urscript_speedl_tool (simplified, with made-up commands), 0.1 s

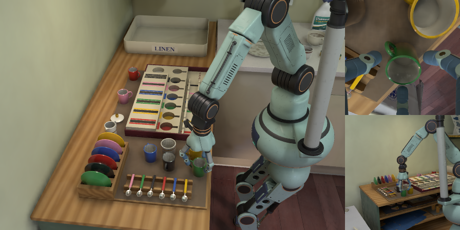R 94 873 807, 0 100 0, 100 0 2, 64, tips 0 -40 146, 34 20 147, -35 20 147. Base. Camera 940, 0 63 78, 100 0 0

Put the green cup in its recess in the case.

speedl(in_tool([-0.001, -0.003, 0.009, 0.00, 0.00, 0.00]), a=5)
rq_move(140)
set_thumb([0.000, 0.000, 0.000])
set_index([0.000, 0.000, 0.000])
set_middle([0.000, 0.000, 0.000])
set_base([0.000, 0.000, 0.00])
